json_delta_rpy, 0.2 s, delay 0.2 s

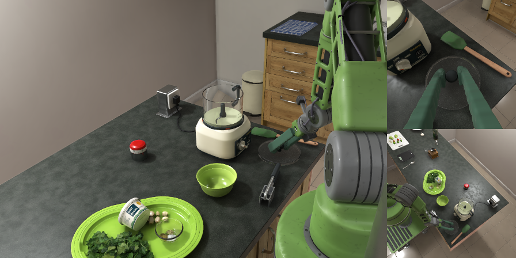R 397 -539 931, 51 -40 -76, -62 -78 0, 30. Camera 38 595 1733, 46 -71 -53, -85 -52 -5

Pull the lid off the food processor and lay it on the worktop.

{"arm": {"grip": 0.00}}
